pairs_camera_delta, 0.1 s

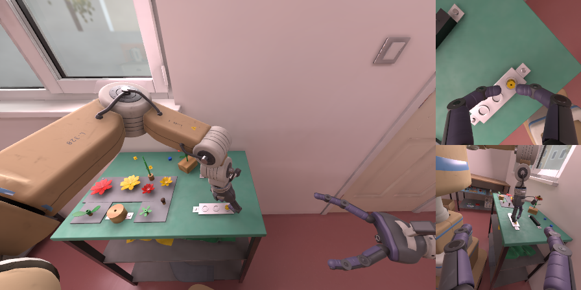R 261 193 346, -94 1 35, 23 -73 65, 126, tips 0 -74 146, 0 74 147. L 32 221 542, 15 69 71, 74 40 -54, 22, tips 0 20 130, 0 -19 130. Base. Camera 531, 0 -80 -60

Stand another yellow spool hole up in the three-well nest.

R: position x=+0 y=+0 z=+0 rotation rx=+0.0 ry=+0.1 rz=-0.1 | L: position x=-24 y=-36 z=-6 rotation rx=+0.8 ry=-2.4 rz=-2.0 grip=+1 thumb thumb_x=+0 thumb_y=+0 thumb_z=+0 index index_x=+0 index_y=-1 index_z=+1 | base forward=+0 left=+0 turn_left=+0.0
